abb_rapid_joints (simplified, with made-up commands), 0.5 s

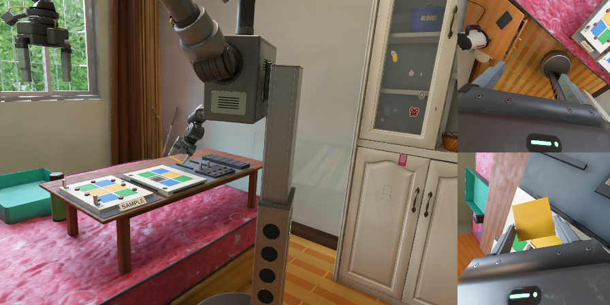R joints 63 52 -111 113 -30 -66 17, 478 -358 890, 58 -21 -79, -79 -36 -49, 77. L joints -16 133 16 105 -72 38 123, 420 506 1311, 0 0 -100, 0 -100 0, 110. Torso joints 887. Base. Camera -243 1154 1337, 27 -93 -24, -96 -29 5
T_ROB_R: MoveAbsJ [62.7,51.9,-111.1,113.1,-30.4,-66.4,17.3], v10, fine, tool0;
T_ROB_R: g_MoveTo 76.8;
T_ROB_L: MoveAbsJ [-16.1,133.1,15.7,104.8,-72.2,37.9,123.4], v10, fine, tool0;
T_ROB_L: g_MoveTo 110.0;
Set_torso [886.7];
Set_base [0.0,0.0,0.0];

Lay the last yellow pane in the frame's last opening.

T_ROB_R: MoveAbsJ [64.6,27.6,-107.1,103.2,-70.6,-60.6,18.3], v300, fine, tool0;
T_ROB_R: g_MoveTo 72.8;
T_ROB_L: MoveAbsJ [-16.1,133.0,15.7,104.9,-72.2,37.8,123.4], v10, fine, tool0;
